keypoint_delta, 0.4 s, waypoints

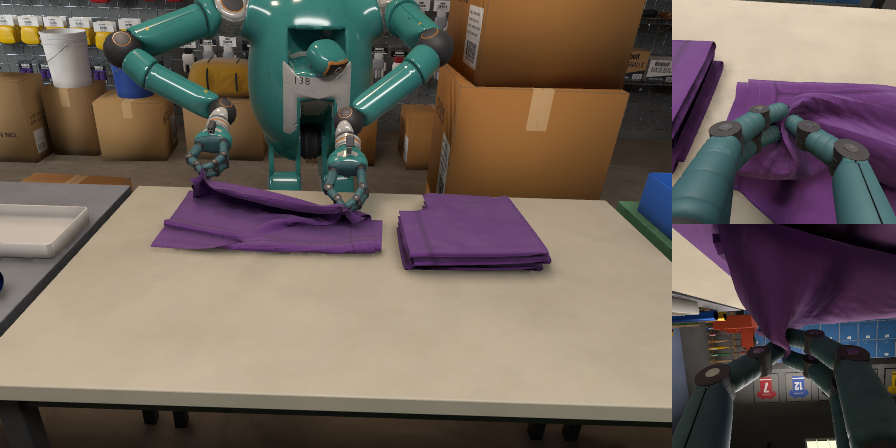R -290 440 1118, -2 31 -95, 100 0 -2, 0, tips 0 -7 142, 12 6 144, -12 5 144. L 35 470 1012, -2 53 -85, -100 0 3, 0, tips 0 9 146, 12 -4 148, -12 -9 145. Base. Camera 533, 1 46 89, 100 -3 0

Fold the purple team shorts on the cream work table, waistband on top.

R499489492500502500500502500t500524485i500481491m500483491 L500495495501501501501501501t500485493i500516493m500506498 B500500500
